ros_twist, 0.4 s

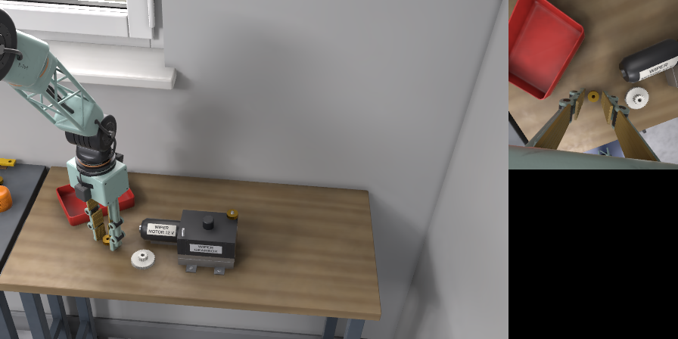R 817 -220 27, 0 0 -100, -53 -85 0, 44. Camera -290 -601 1237, 76 1 -65, 6 -100 5

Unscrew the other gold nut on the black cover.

twist: {linear: {x: 0.003, y: -0.036, z: 0.113}, angular: {x: 0.00, y: 0.01, z: -0.82}}
gripper: {position: 0.044}
